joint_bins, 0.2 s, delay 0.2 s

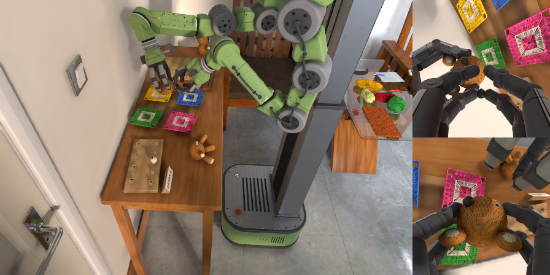R joints -15 14 65 22 144 149 49, 498 21 983, -33 32 -89, 1 94 34, 47, tips 19 -30 146, 18 33 146, -18 32 145, -18 -30 145. L joints -21 -24 18 137 150 104 131, 431 47 1012, 63 -30 -71, -53 51 -68, 4, tips 19 10 146, 18 -10 147, -18 -12 147, -18 12 147. Torso joints 759. Base. Camera 301 984 1643, 2 -72 -70, -100 -5 2

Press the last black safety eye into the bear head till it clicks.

128 127 129 128 128 129 128 66 128 128 128 128 128 129 128 128 128 128 128 128 128 130 129 127 127 129 128 8 128 128 128 128 128 128 128 128 128 128 127 128 128 128 128 128
